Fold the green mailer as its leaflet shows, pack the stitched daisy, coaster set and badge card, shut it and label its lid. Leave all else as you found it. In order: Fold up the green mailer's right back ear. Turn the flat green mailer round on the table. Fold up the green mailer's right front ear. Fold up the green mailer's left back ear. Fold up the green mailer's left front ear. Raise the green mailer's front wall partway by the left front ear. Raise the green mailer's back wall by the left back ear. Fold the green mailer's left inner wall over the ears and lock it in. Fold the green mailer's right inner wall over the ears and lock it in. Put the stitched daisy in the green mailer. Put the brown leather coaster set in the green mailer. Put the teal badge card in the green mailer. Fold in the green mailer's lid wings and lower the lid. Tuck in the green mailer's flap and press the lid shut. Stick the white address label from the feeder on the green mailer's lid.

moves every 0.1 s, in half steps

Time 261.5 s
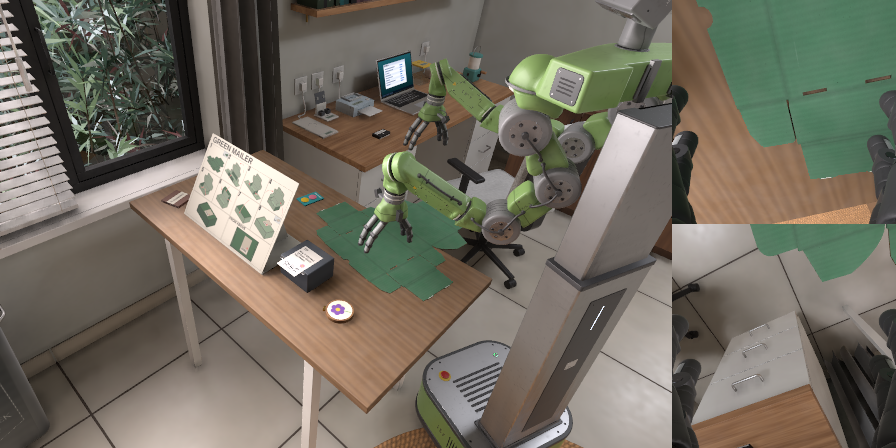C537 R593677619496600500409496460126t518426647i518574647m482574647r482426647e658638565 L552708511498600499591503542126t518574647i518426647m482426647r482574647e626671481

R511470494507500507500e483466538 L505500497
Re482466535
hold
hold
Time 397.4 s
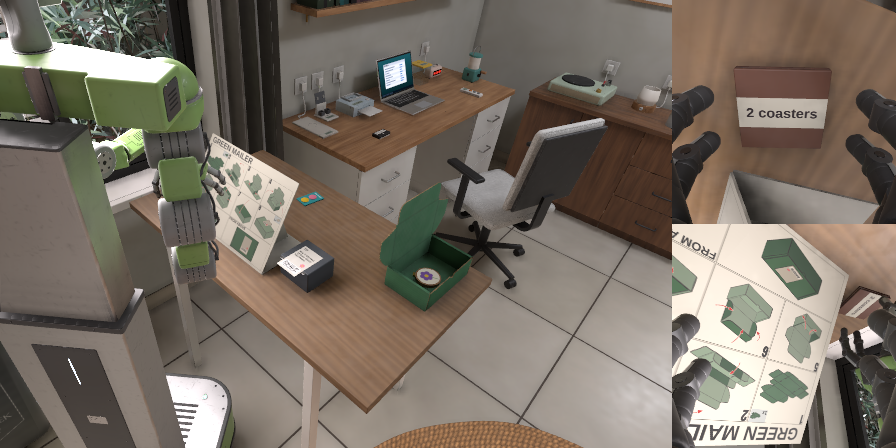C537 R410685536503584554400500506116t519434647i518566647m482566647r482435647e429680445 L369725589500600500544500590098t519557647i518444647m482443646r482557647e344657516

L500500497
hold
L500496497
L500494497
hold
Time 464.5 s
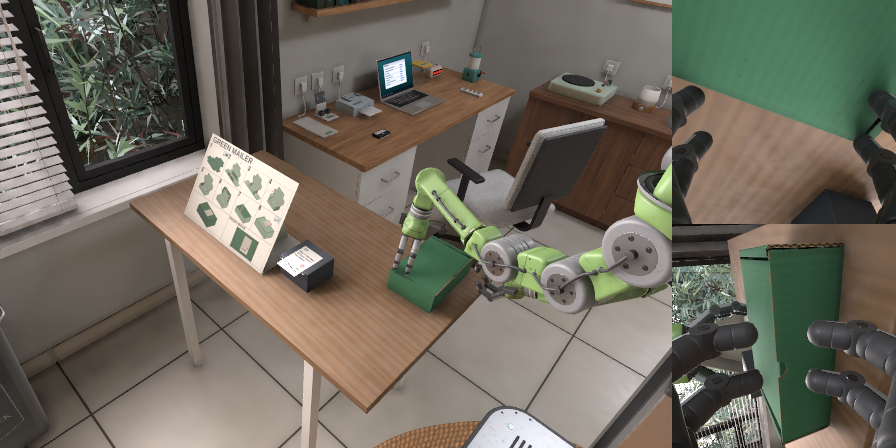C537 R618717488433536565526593475030t518477631i518522630m482523630r482477630e734682464 L567717504488599495472492404112t519565646i518437646m482437647r482563646e608661438

hold
hold
L500524497t501483503
Rt500502500 Lt501484503i500501500m500501500r500499500
R501478508497506500500i500499500m500499500r500502500 L500502494507502498500t500489501i500506500m500505500r500494500
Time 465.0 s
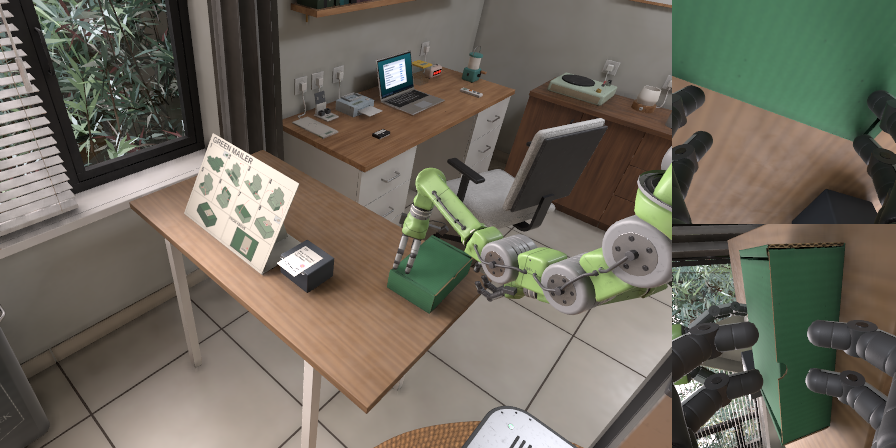C537 R618717488433536565526593475029t518478631i518522630m482523630r482477630e734682464 L567716503488599496471492404110t518564646i518438646m482438647r482562646e608661438

R501440523496516499500t500505498i500494498m500494498r500506498 L502468489508506497500t500492500
R505418534493524499500t500501500i500499500m500498500r500502500 L503452479508516497500t500496500i500506500m500505500r500494500
R508416536493526499500t500503499i500495498m500494498r500505498 L504462459504528496500i500506500m500505500r500494500
R511436542493528499500t500499501i500501501m500501501r500499501 L508480446500536494500t500499500i500506500m500505500r500494500
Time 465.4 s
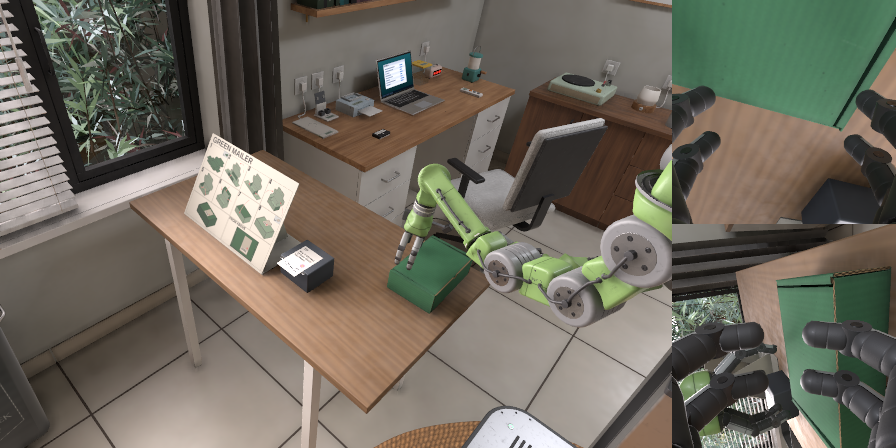C537 R620700496444540573521592466022t518481630i518518629m482518629r482482629e731682462 L568709497491600500457496410095t518557647i518446646m482444646r482554646e610663432

R512464550491532498500 L506486444500538494500t500498500i500506500m500505500r500494500
R511486557491536498500 L507488447498538493500t500497499i500506500m500506500r500494500
R510496562491536498500 L505490446497538495500t500496500i500506500m500506500r500494500
R513500564491536498500 L505488446497538495500t500496500i500506500m500506500r500494500
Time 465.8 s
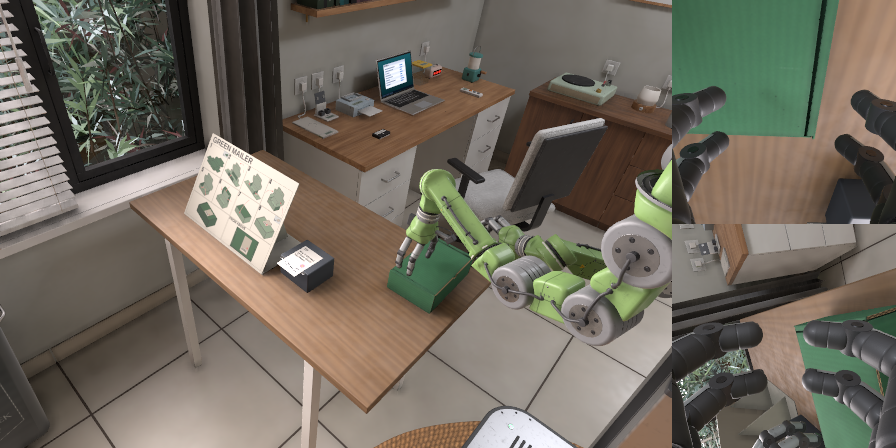C537 R622697508464546581513589456024t518480631i518520630m482520630r482480630e722684457 L570706486495600501434498425084t518553646i518453646m482451646r482547646e612665423

R513502564491536498500 L508488446497540495500t500496500i500506498m500505500r500494498
R513502564491536498500 L507488447497540495500t500496500i500506496m500505499r500495496
R513500564490536496500 L507488447497538495500t500495500i500506493m500505496r500494493
R514502566489536498500 L504492459497528495500t500495500i500504493m500507493r500495493
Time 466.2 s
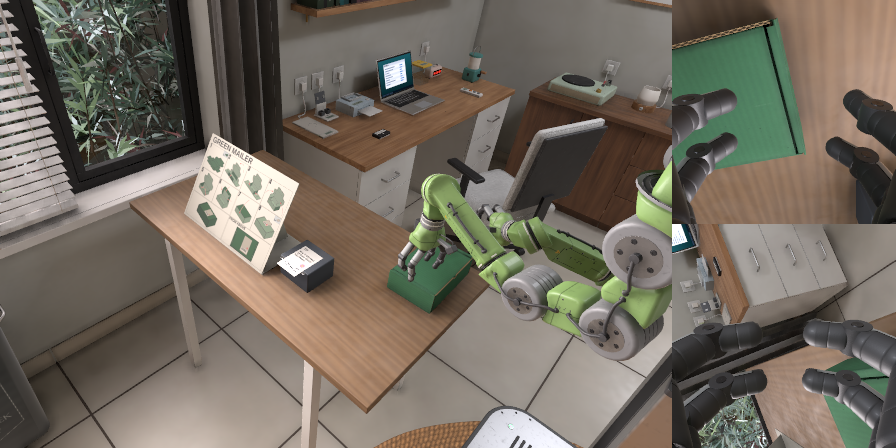C537 R625697522486553584503585447025t518480631i518520630m482520630r482480630e709685456 L572703475499600501416500446070t518547647i518462641m482458644r482539641e615664414

R513502567490536499500 L502498480497514497500t500495499i500504493m500505493r500496493
R513502567491536498500 Lt500495497i500504493m500505493r500496493
R513504567490536496500 Lt500494494i500505493m500504493r500496493
R513506567490536496500 Lt500495493i500505495m500505493r500495495
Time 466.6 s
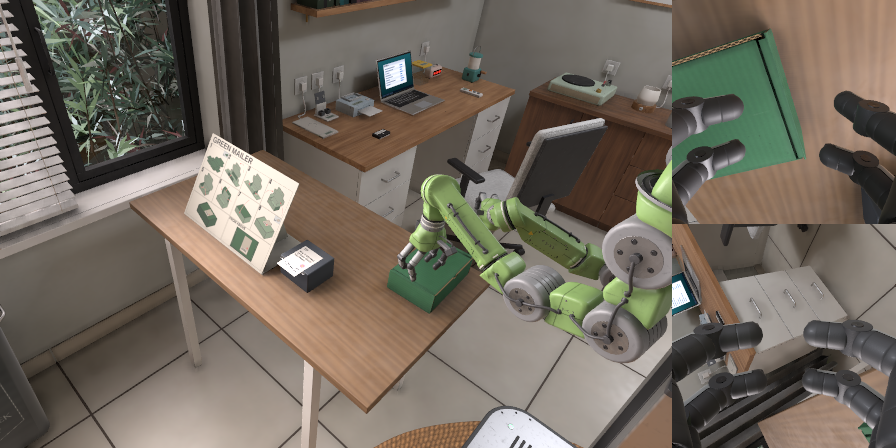C537 R628698536508559580489581442025t518480631i518520630m482520630r482480630e694684460 L572702474500600500414500449056t518540642i518468632m482466634r482533632e615663413

R513512564490534499500 Lt500495492i500505498m500504495r500495498
R513516564491534498500 Lt500495493i500504499m500505497r500495499
R513520564491534498500 Lt500495494i500505500m500504499r500495500
R510514546493526499500 Lt500496495i500505500m500505500r500495500
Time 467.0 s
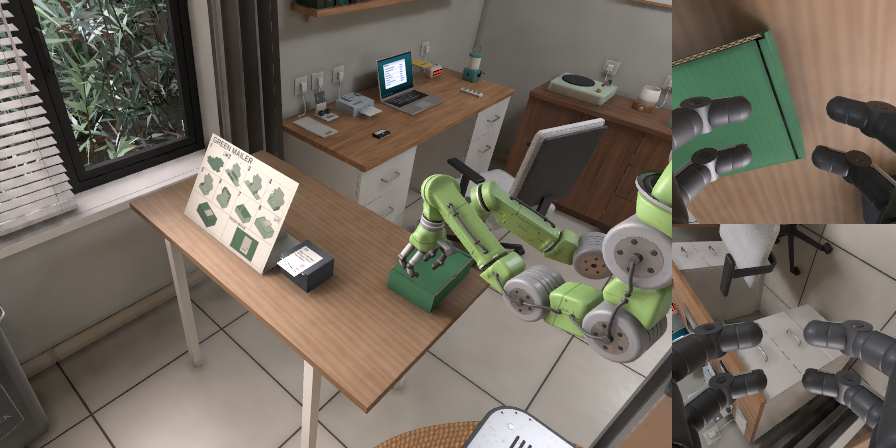C537 R631701550528564572476577441025t518480631i518520630m482520630r482480630e681681468 L572702474500600500414500449044t518533633i518473630m482471631r482527630e615663413

R506506521 Lt500496497i500505500m500505500r500495500
Lt500496498i500505500m500505500r500495500
Lt500496500i500505500m500505500r500495500
Lt500495500i500505500m500505500r500495500
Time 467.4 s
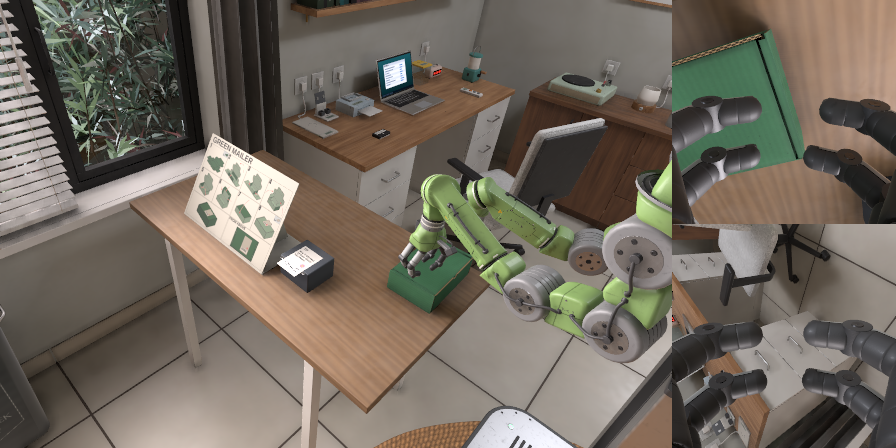C537 R631701551530564570475577441025t518480631i518520630m482520630r482480630e678680471 L572702473500600500414500449033t518528631i518479630m482477631r482521631e615663413

R500504500500500500500 Lt500494500i500505500m500505500r500495500
R500504500 Lt500495500i500505500m500505500r500495500
L500504500t500495500i500505500m500505500r500495500
Lt500495500i500505500m500505500r500495500
